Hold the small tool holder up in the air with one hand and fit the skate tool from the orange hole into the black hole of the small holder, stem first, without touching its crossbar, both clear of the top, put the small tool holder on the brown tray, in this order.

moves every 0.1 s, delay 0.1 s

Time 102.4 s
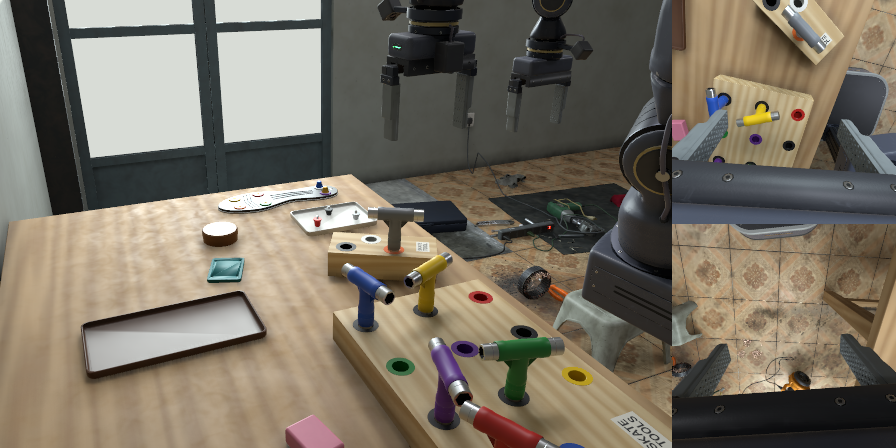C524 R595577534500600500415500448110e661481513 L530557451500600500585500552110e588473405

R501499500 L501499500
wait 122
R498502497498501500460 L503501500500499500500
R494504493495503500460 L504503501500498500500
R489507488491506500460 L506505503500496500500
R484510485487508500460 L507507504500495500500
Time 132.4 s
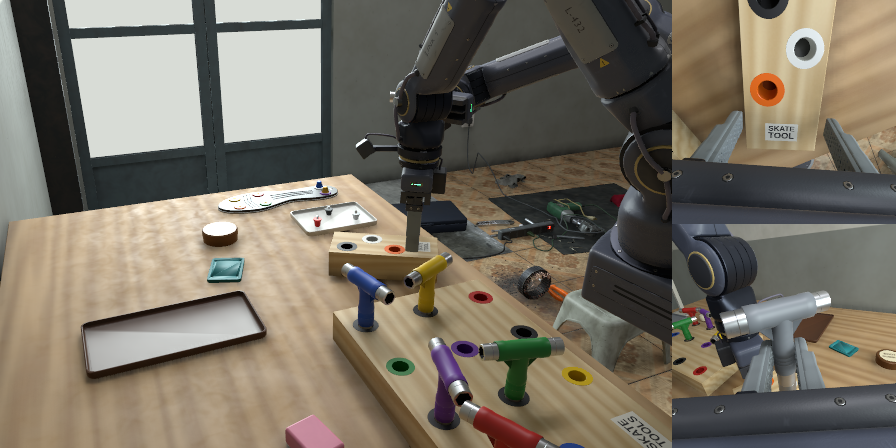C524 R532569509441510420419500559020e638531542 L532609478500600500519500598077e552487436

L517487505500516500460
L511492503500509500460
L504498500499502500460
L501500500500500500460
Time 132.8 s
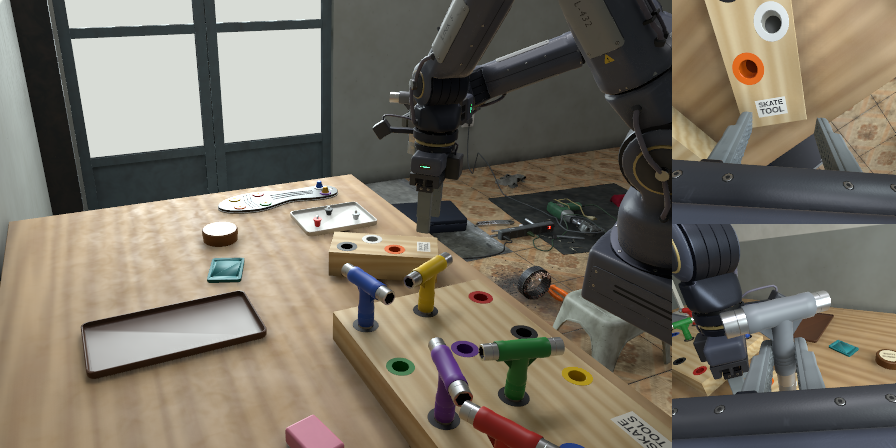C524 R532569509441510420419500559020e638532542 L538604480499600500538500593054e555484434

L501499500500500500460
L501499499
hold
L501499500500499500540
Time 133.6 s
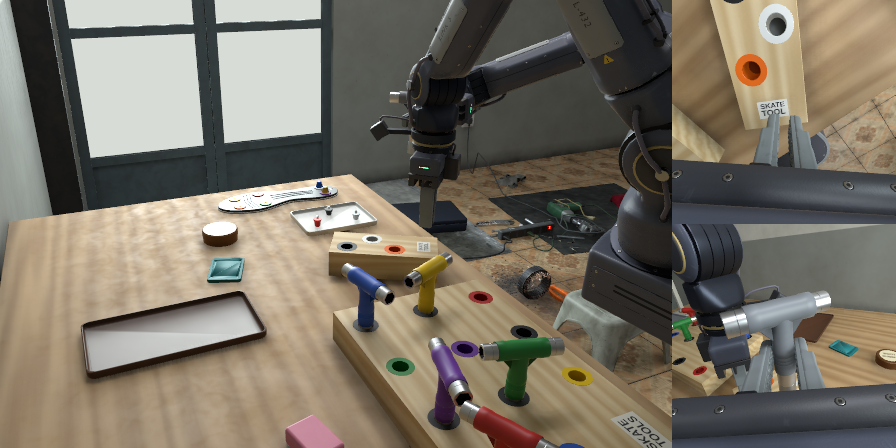C524 R532569509441510420419500559020e638532542 L537605480500600500533500594016e554484434

L487506495500486500540
L491504496500490500540
L496501498500494501540
L499500499500498501536
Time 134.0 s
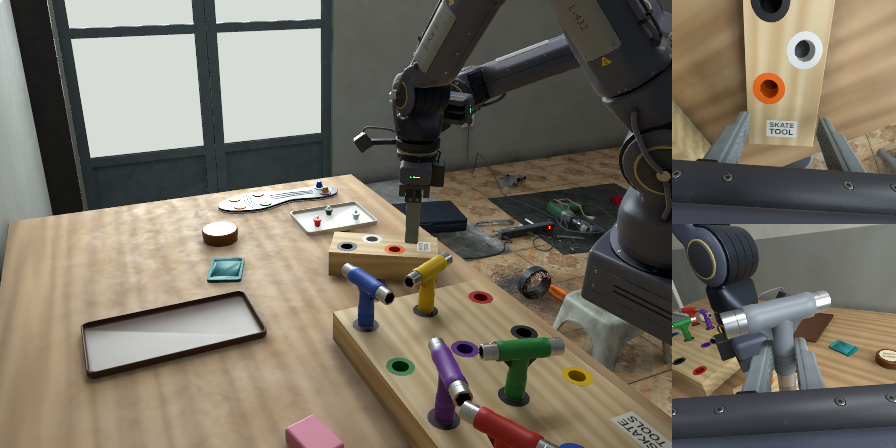C524 R532569509441510420420500559020e638532542 L531607478500600500514500599074e552486435

hold
hold
L502504500
L502510500
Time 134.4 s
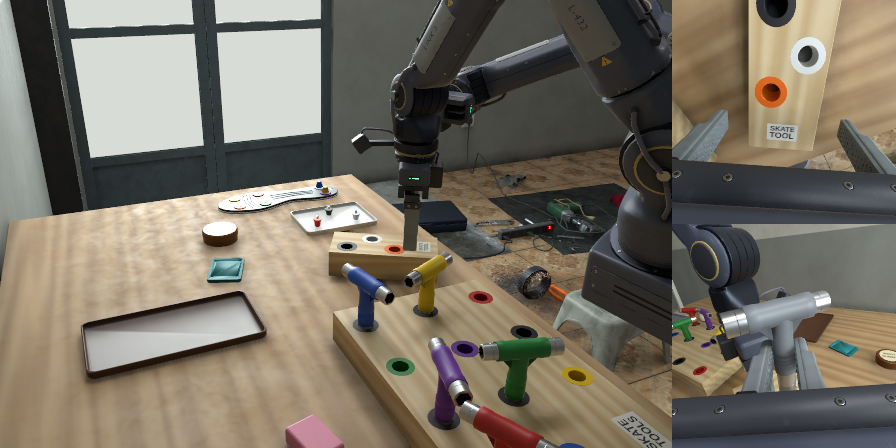C524 R532569509441510420419500559020e638532542 L530608478500600500512500599110e552486436

L502518500
L501523499
L501523499
L501519500
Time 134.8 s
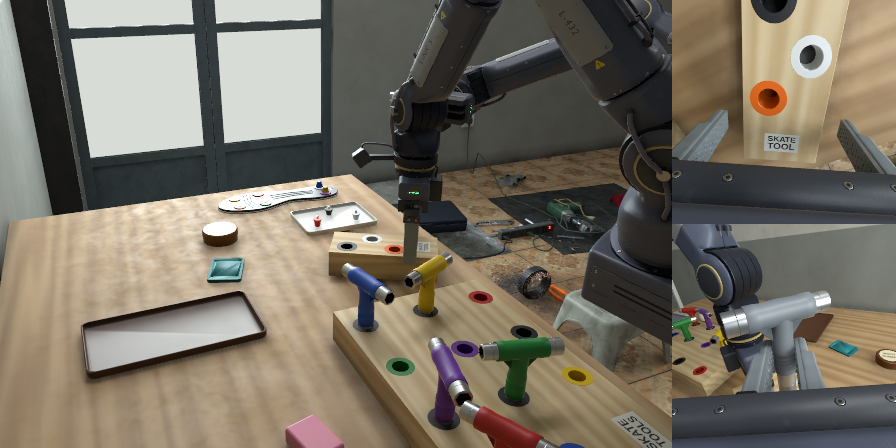C524 R532569509441510420420500559020e638532542 L530615478500600500512500599110e549490440

L501512500
L501506500
hold
hold
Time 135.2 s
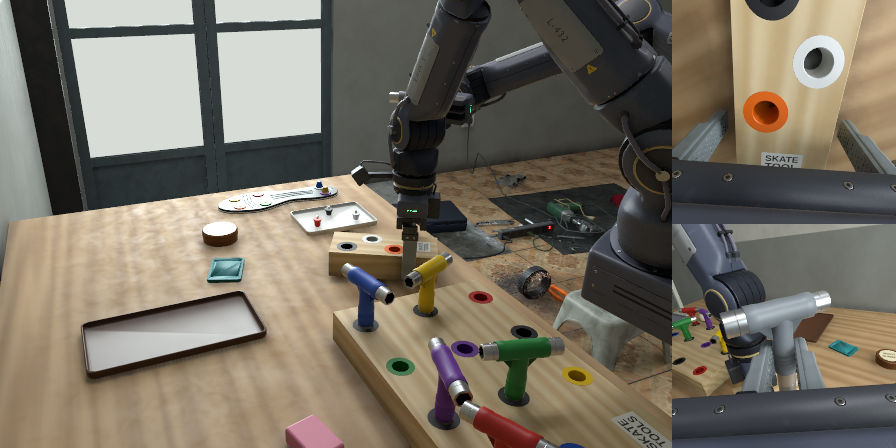C524 R532569509441510420419500559020e638531542 L530621478500600500512500599110e546493443

L501499500500500500460
L501499500500500500460
L501499499500500500460
L501499499500500500460
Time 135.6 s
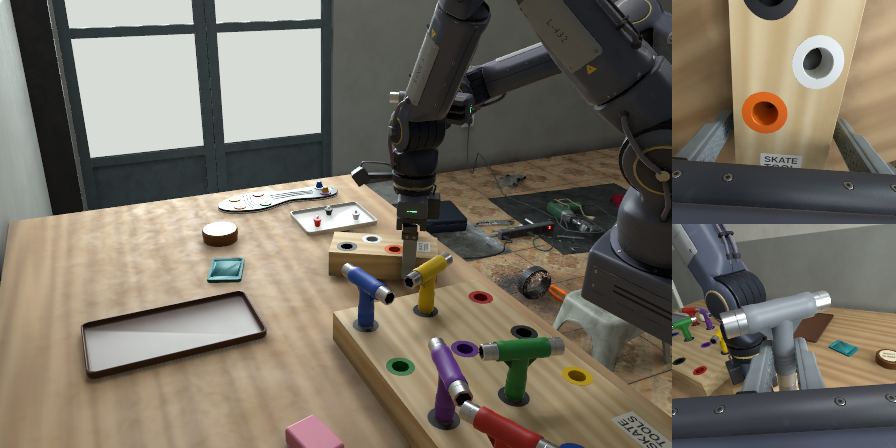C524 R532569509441510420419500559020e638531542 L530621478500600500512500599093e546493444

L501499500500500500460
L501499500500500500490
L501498500500500500490
L501495500500500500490
L502489500
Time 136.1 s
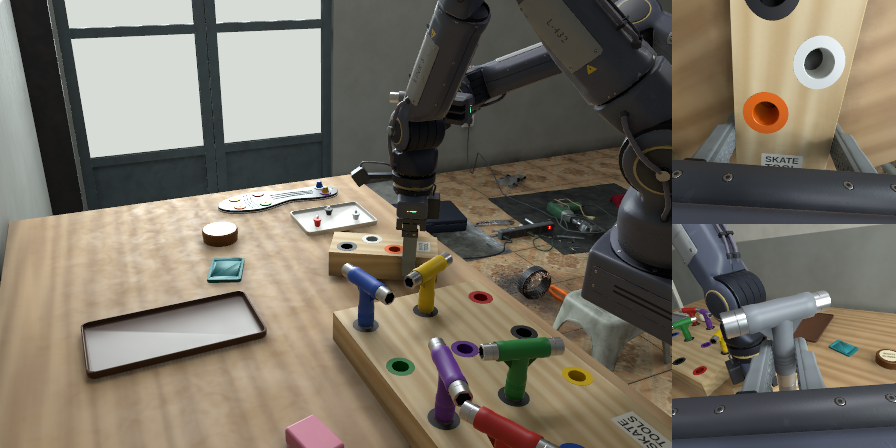C524 R532569509441510420419500559020e638532542 L530621478500600500512500599080e546493443

L502480500
L503474500501502501500
L505472501500505501500
L509475502500509500500
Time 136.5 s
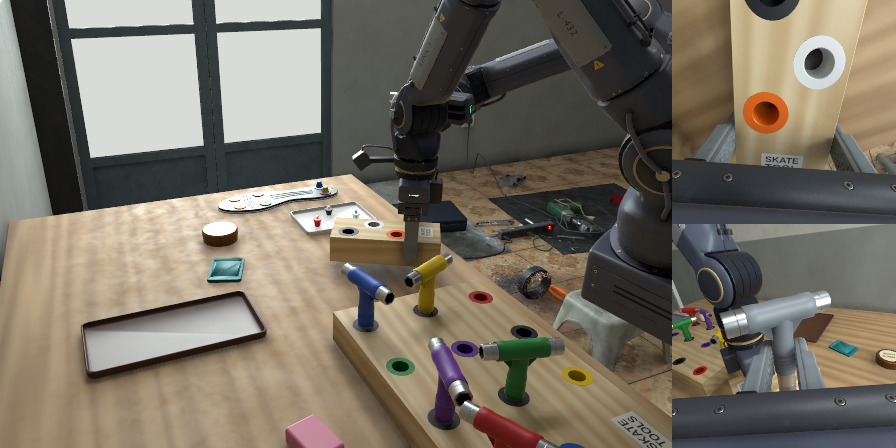C524 R532569509441510420419500559020e638531542 L531613478500600500514500599080e549489439

L514480505500513500500
L517483506500516500500
L518485506500517501500
R501499498 L518485506500518501500
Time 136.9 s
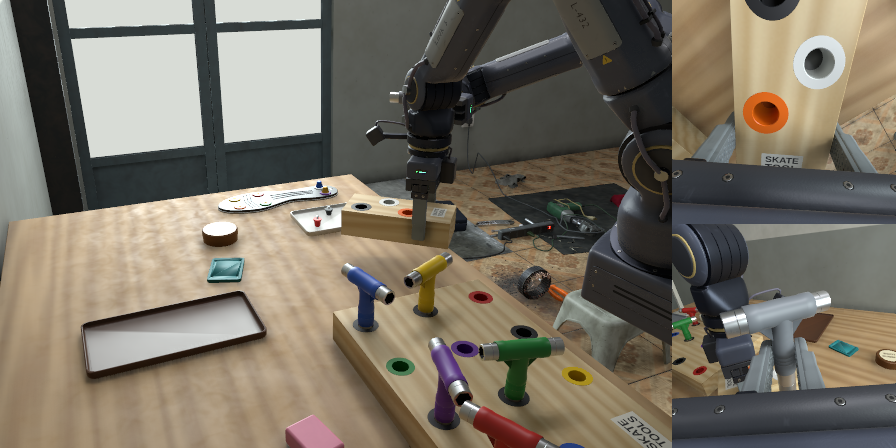C524 R532569509441510420419500559020e638532542 L537605480500600500534500594080e554485435

R496499492 L518485506500517500500
R490499484 L517486505500516500500
R482499474 L513490503500512500500
R477500468 L509493502500508500500
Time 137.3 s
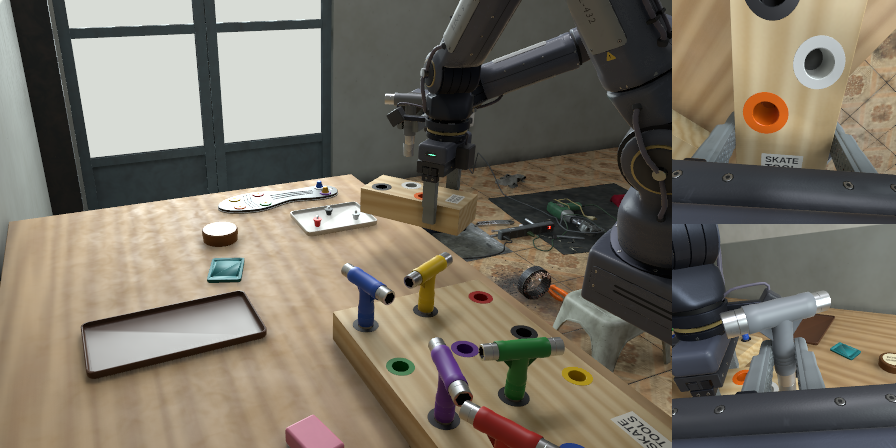C524 R529569505441510420419500559020e636532541 L544600482500600500556500583080e558482433

R479503471
R485507478500501500500 L502498501501501501500
R493508488
R499508496
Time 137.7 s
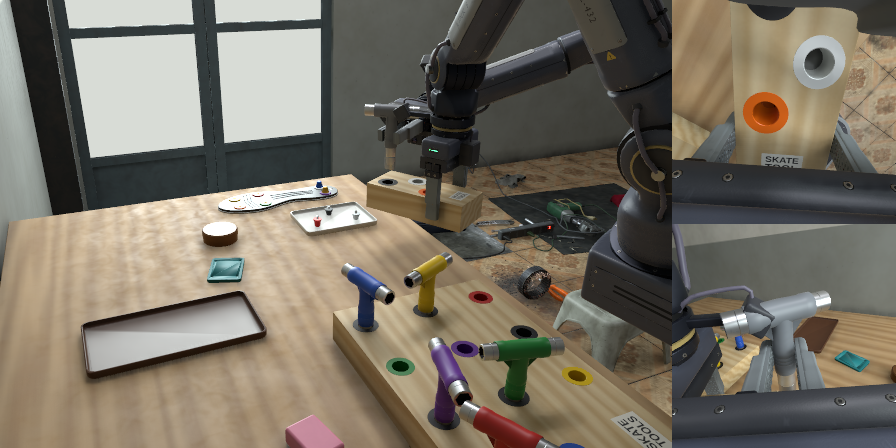C524 R520572493441511420420500559020e628535534 L545599483500600500560500580080e558482432

R501506500
R501505500
R502503500
R502501500
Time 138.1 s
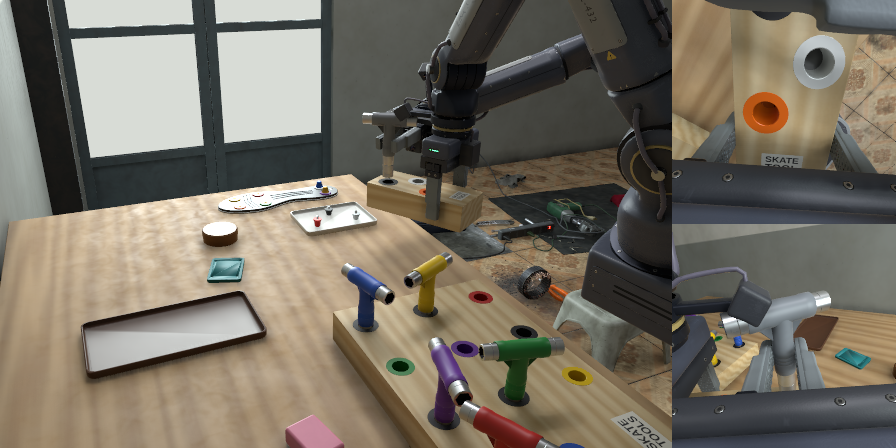C524 R520574493441510420420500560020e627537534 L545599483500600500560500580080e558482432

hold
R501499499
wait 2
R502499500
R503501500
R503503500
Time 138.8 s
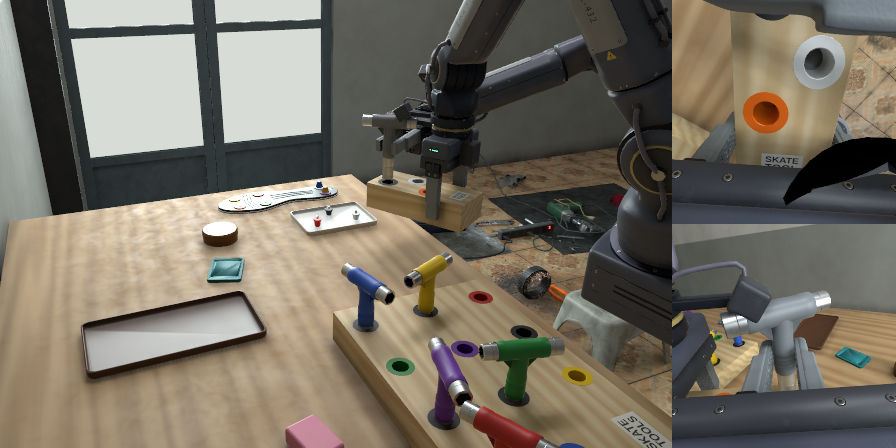C524 R520575493441510420420500560020e627538534 L545599483500600500560500580080e558482432

R502503499
hold
R501500500
R502501500
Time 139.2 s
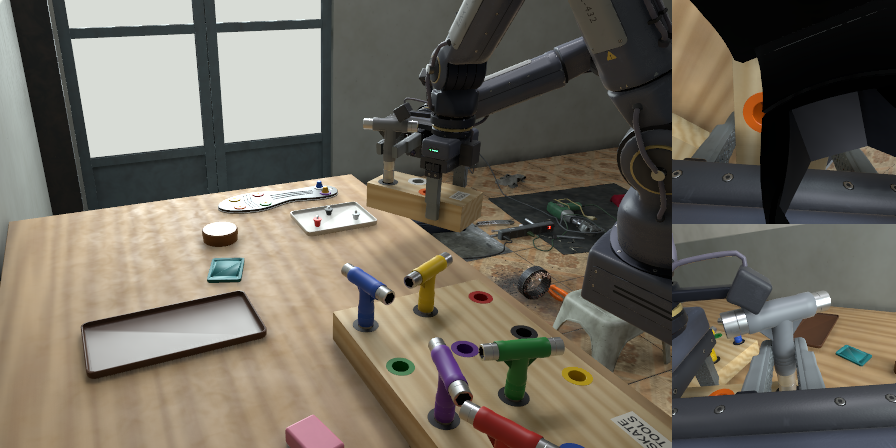C524 R520576493441510420420500560020e627539534 L545599483500600500560500580080e558482432

R502501499
R501501499
R501502499
R502504500
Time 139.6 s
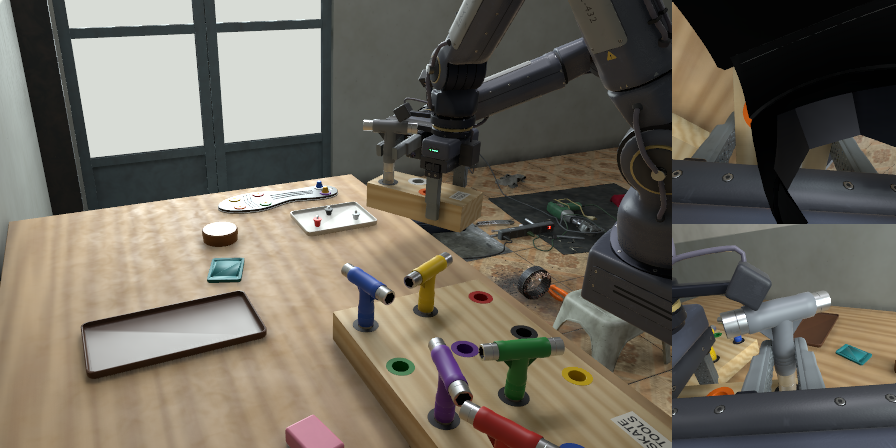C524 R520577493441510420420500560020e627539534 L545599483500600500560500580080e558482432

R502504500
R502504500
R501504499
R501505500
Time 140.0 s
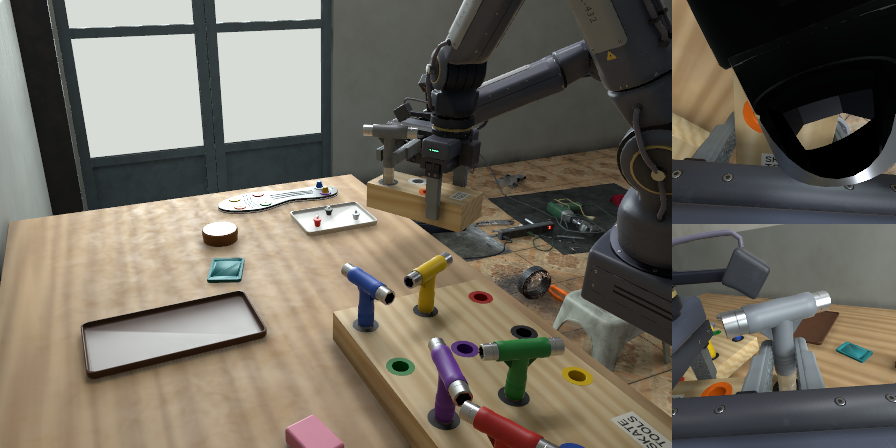C524 R520580493441510420420500560020e627541534 L545599483500600500560500580080e558482432

R501504500
R502505500
R502505499
R502504499
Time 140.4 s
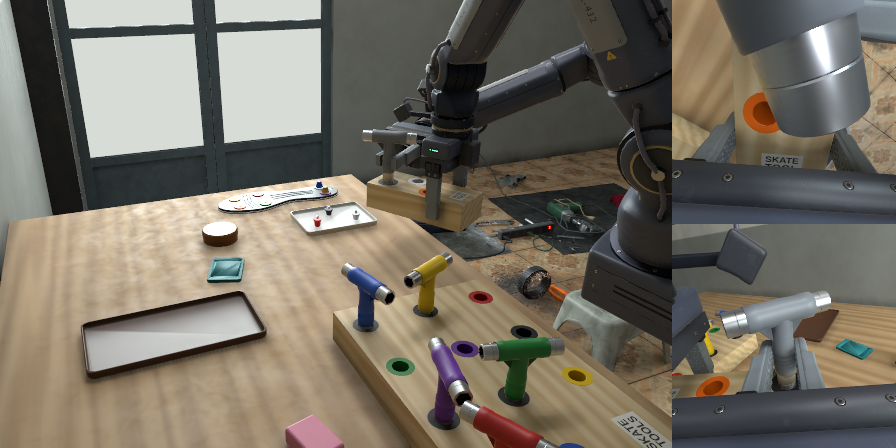C524 R520582493441510420420500560020e626543534 L545599483500600500560500580080e558482432

R501504500
R501504500
R502504499
R502504499
